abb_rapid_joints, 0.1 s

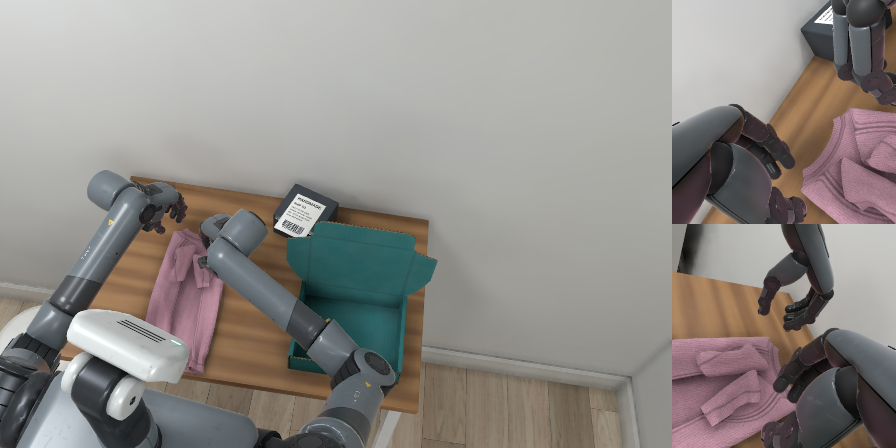R joints 49 19 -55 93 38 -66 23, 573 109 98, -1 0 -100, 68 73 0, 30, tips 17 24 123, 26 70 125, 6 70 124, -15 70 121. L joints 21 24 -8 98 33 -77 -4, 630 247 83, -1 -1 -100, -92 38 1, 29, tips 17 -24 124, 26 -70 125, 6 -70 125, -15 -70 121. Torso joints 638. Base. Camera -161 -246 1323, 59 8 -81, 24 -97 8
T_ROB_R: MoveAbsJ [48.8,19.3,-54.9,93.0,38.3,-66.4,22.9], vmax, fine, tool0;
T_ROB_R: g_MoveTo 29.8;
T_ROB_R: Set_thumb [17.1,23.7,123.4];
T_ROB_R: Set_index [25.6,69.9,124.5];
T_ROB_R: Set_middle [5.6,70.0,124.2];
T_ROB_R: Set_ring [-14.6,69.9,120.8];
T_ROB_L: MoveAbsJ [21.3,24.5,-7.6,97.8,32.6,-77.3,-4.2], vmax, fine, tool0;
T_ROB_L: g_MoveTo 28.8;
T_ROB_L: Set_thumb [17.0,-24.3,123.7];
T_ROB_L: Set_index [25.6,-69.6,125.1];
T_ROB_L: Set_middle [5.6,-69.7,124.9];
T_ROB_L: Set_ring [-14.6,-69.8,121.2];
Set_torso [638.4];
Set_base [0.0,0.0,0.0];

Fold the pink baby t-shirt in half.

T_ROB_R: MoveAbsJ [49.9,17.0,-54.8,87.9,35.8,-64.9,25.4], vmax, fine, tool0;
T_ROB_R: g_MoveTo 30.2;
T_ROB_R: Set_thumb [17.0,23.0,123.3];
T_ROB_R: Set_index [25.7,70.2,124.5];
T_ROB_R: Set_middle [5.6,70.2,124.2];
T_ROB_R: Set_ring [-14.8,70.0,121.3];
T_ROB_L: MoveAbsJ [21.4,23.8,-8.2,96.9,30.6,-76.0,-2.6], vmax, fine, tool0;
T_ROB_L: g_MoveTo 29.2;
T_ROB_L: Set_thumb [17.1,-24.0,123.7];
T_ROB_L: Set_index [25.6,-69.5,125.1];
T_ROB_L: Set_middle [5.6,-69.9,125.0];
T_ROB_L: Set_ring [-14.8,-69.7,121.2];
